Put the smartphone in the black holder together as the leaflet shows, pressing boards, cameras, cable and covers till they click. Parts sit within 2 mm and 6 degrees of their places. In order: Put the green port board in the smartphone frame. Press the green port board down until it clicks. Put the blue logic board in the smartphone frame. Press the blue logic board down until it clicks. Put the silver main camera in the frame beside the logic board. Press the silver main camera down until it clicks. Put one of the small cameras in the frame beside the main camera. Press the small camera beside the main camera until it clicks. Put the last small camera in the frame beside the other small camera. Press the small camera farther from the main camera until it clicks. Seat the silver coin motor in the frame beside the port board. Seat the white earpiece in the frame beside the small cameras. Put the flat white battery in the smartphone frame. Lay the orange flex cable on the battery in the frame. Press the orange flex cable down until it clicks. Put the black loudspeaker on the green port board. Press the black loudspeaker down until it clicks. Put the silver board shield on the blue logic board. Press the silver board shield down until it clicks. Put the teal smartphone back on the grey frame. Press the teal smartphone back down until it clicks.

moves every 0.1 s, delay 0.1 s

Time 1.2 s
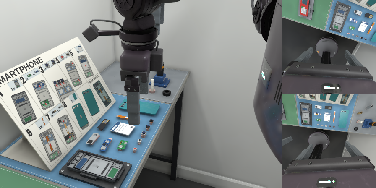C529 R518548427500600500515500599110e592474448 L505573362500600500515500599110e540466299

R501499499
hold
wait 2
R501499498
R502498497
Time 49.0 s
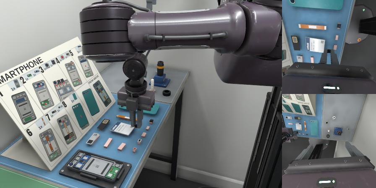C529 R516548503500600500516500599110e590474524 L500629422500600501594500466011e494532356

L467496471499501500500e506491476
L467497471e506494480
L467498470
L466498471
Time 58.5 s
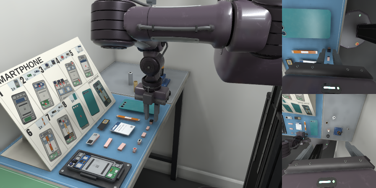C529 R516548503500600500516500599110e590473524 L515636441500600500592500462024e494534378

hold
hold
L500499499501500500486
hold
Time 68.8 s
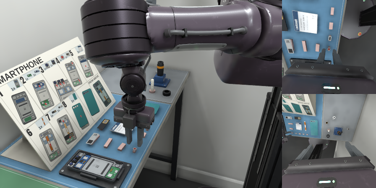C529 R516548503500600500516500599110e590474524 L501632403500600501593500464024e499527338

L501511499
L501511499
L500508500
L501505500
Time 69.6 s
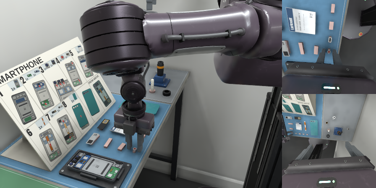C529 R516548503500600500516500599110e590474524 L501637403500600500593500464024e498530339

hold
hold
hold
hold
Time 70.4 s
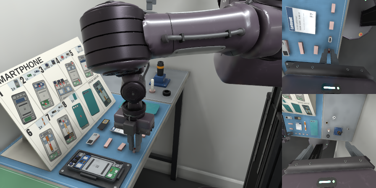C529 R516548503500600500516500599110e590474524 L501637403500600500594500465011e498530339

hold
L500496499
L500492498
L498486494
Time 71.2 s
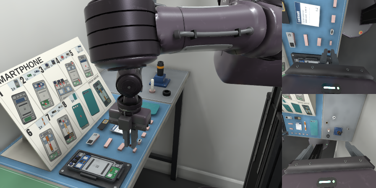C529 R516548503500600500516500599110e590474524 L497630397499600500594501465011e501526333

L486498473
L487503476
L488506480499500500500
L493507487
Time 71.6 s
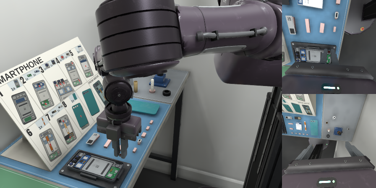C529 R516548502500600500516500599110e590474524 L491630386500600501594500465011e507524324

L498506494
L500503498
hold
hold
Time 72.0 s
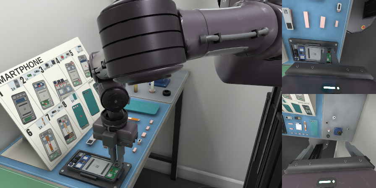C529 R516548503500600500516500599110e590474524 L489632384500600500594500465011e508525323

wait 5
L501502499500501500500
L501504499
L501503500e500508499
L501502500501500500507e502510496
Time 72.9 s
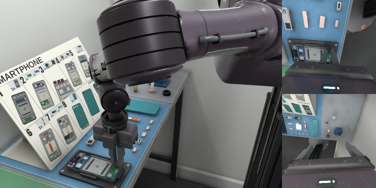C529 R516548502500600500516500599110e590474524 L489633383500600500593500464011e508526323

hold
hold
hold
hold
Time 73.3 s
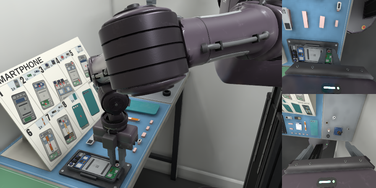C529 R516548502500600500516500599110e590474524 L489634383500600501593500464018e508528321

hold
hold
hold
L501499500500500500482
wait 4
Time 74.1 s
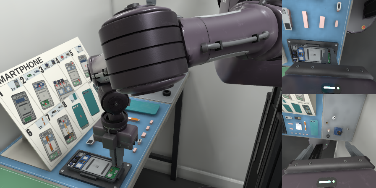C529 R516548503500600500516500599110e590474524 L489634384500600501593500464000e508528322

hold
L499501498
L497502496
L497502497
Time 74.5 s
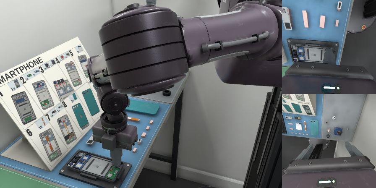C529 R516548503500600500516500599110e590474524 L489634383500600500593500464000e508528321

L498502501
L498502501
L498500497
L500500495
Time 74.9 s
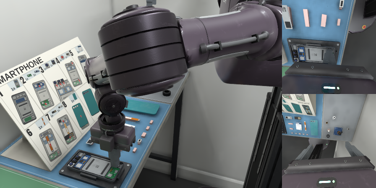C529 R516548503500600500516500599110e590474524 L487635383500600501593500464000e508529322

L504500496
L506500499
L505500502
L503500503
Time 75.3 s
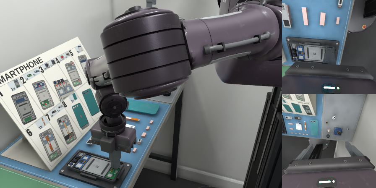C529 R516548502500600500516500599110e590474524 L488635382500600501593500464000e509529321

L500502502
L498503500
hold
hold
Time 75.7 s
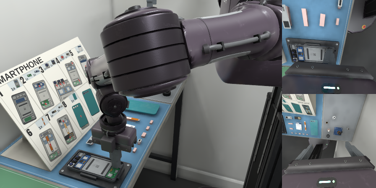C529 R516548503500600500516500599110e590474524 L488635383500600501593500464000e508529321

L499497499
L500492501500500501522
L505486508
L510482516
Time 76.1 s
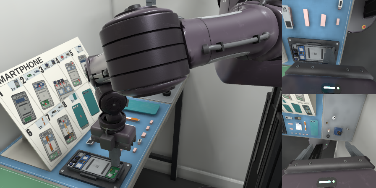C529 R516548502500600500516500599110e590474524 L488633383500600500593500464000e509528321

L514485524
L517492529
L518497532e482497529
L518499532e483499530
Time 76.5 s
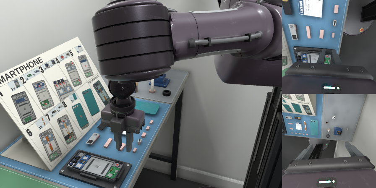C529 R516548503500600500516500599110e590474524 L495628394500600500593501464022e505527326

L517501532
L518504530
L516505526
L512507521
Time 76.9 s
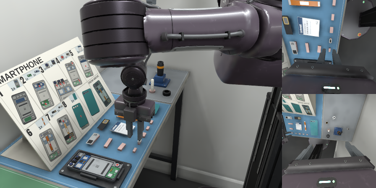C529 R516548503500600500516500599110e590474524 L502629408500600500593500464022e498528340

L507507513
L504506506
hold
hold
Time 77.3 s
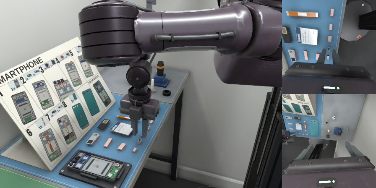C529 R516548503500600500516500599110e590474524 L505632413500600500593500464022e496531347

hold
hold
hold
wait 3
L501506499500499500500
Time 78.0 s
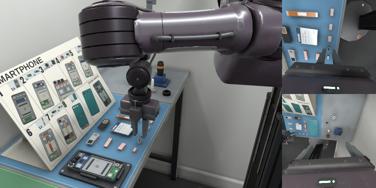C529 R516548503500600500516500599110e590474524 L505632413500600500593500464022e496531347

L500511499500498500500
L500511499
L501508499
L501505500
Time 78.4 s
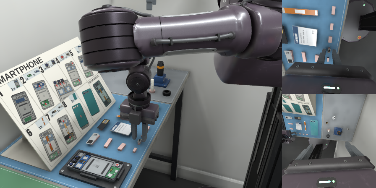C529 R516548503500600500516500599110e590474524 L505636413500600500594500466022e495533348

L501503500500500500500
hold
hold
L500500499500500500487
hold
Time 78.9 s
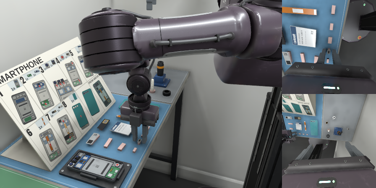C529 R516548503500600500516500599110e590474524 L505637413500600500594500466022e495534348

hold
L501499500
hold
L501499500500500500497
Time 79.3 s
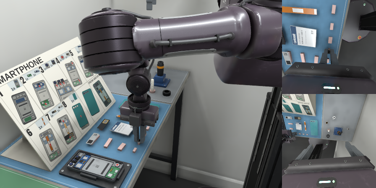C529 R516548503500600500516500599110e590474524 L505637413500600500594500466010e495534348

hold
hold
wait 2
L501496499
L500492498
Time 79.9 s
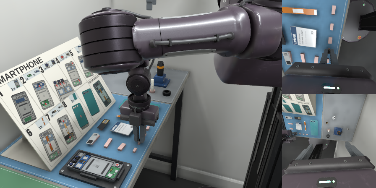C529 R516548503500600500516500599110e590474524 L505637413500600500594500466009e495534348

L493488496e501490496
L485485493e503487491
Re498500499 L475486488e505488487
L468489484500501500500e505489486
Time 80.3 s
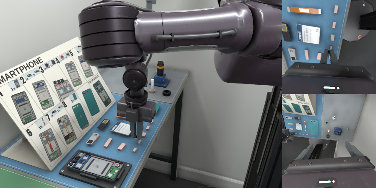C529 R516548503500600500516500599110e590474524 L501632412500600500594500466009e496530346

L463491483e505491487
L463496482e504497491
L462497483e503497493
L462498483
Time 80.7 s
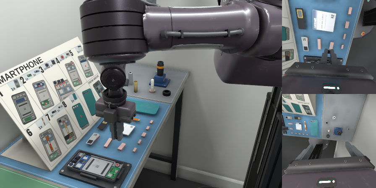C529 R516548503500600500516500599110e590474524 L485629405500600500594500465009e498527340

L463500483500501500500
L464502484
L470504486
L478505490
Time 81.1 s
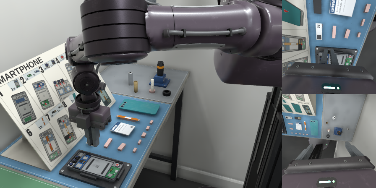C529 R516548503500600500516500599110e590474524 L468629398501600500593499464009e498526339

L487505494
L494505496
L498503498500500501500
hold
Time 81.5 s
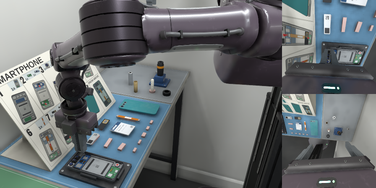C529 R516548503500600500516500599110e590474524 L461632395501600500593499464009e498528340

hold
hold
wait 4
L501501499
L501503499500499500500
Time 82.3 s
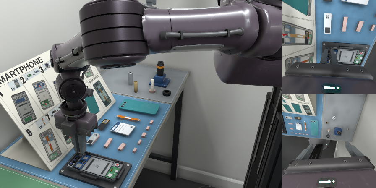C529 R516548503500600500516500599110e590474524 L461632395500600500593500464009e498528340

L501504499
L501503500500500500507
hold
hold
